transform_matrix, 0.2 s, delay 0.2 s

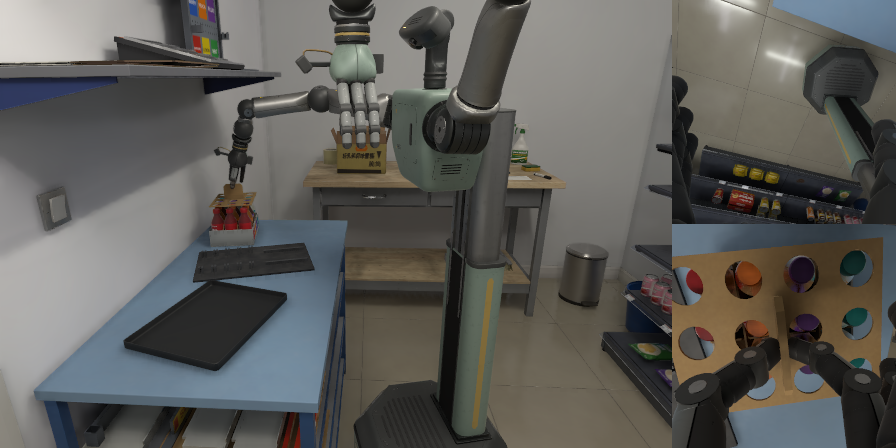R 680 -541 229, 26 -11 -96, -11 -99 8, 0, tips 0 -10 144, 23 78 145, 0 8 146, -23 81 144. L 386 456 541, 0 0 -100, 0 -100 0, 126, tips 0 76 145, 23 -74 147, 0 -74 147, -23 -74 147. Base. Camera 539 1220 636, -15 -93 -32, -99 16 -1
right matrix: 0.960 -0.109 0.257 0.680 -0.084 -0.991 -0.106 -0.541 0.266 0.080 -0.961 0.229; gripper: 0.000; thumb: 0.000 -0.010 0.144; index: 0.023 0.078 0.145; middle: 0.000 0.008 0.146; ring: -0.023 0.081 0.144
left matrix: 1.000 0.000 0.003 0.386 0.000 -1.000 0.001 0.456 0.003 -0.001 -1.000 0.541; gripper: 0.126; thumb: 0.000 0.076 0.145; index: 0.023 -0.074 0.147; middle: 0.000 -0.074 0.147; ring: -0.023 -0.074 0.147
base: 0.000 0.000 0.000

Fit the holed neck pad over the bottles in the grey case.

right matrix: 0.956 -0.118 0.268 0.683 -0.092 -0.990 -0.109 -0.546 0.278 0.080 -0.957 0.224; thumb: 0.000 0.006 0.136; middle: 0.000 -0.016 0.132
left matrix: 1.000 0.000 0.003 0.385 0.000 -1.000 0.000 0.456 0.003 0.000 -1.000 0.541
